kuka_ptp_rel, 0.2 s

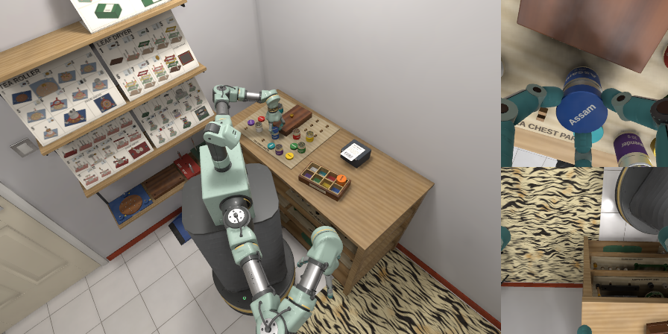R joints 91 85 -68 131 -126 136 87, 298 -398 260, 0 0 -100, 0 100 0, 142, tips 0 -82 147, 71 41 147, -71 41 147. L joints 92 93 -106 105 -121 91 -21, 319 557 82, 0 0 -100, 99 -11 0, 41, tips 0 26 146, 26 -16 146, -25 -16 146. Torso joints 351. Base. Camera 134 -742 1306, -1 65 -76, 98 -16 -14

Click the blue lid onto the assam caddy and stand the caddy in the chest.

L: PTP_REL {A1 -0.31, A2 -0.13, A3 -0.16, A4 -0.24, A5 0.20, A6 -0.62, A7 0.15}
L: GRIP(26.7)
